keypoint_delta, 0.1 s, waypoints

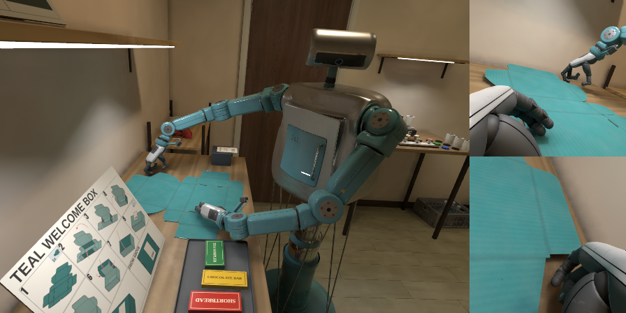R -335 594 1185, 14 98 11, -73 18 -66, 29, tips 16 16 107, 16 77 107, 6 44 74. L -44 595 902, 2 47 88, 99 14 -10, 62, tips 19 -7 125, 21 -84 126, 6 -83 125. Base. Camera 611, 3 38 93, 100 -7 0

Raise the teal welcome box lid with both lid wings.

R518515504497501497504499502t500500500i500500500m501499501 L501508501496501500504503498t497498500i500502500m498502500 B500500500
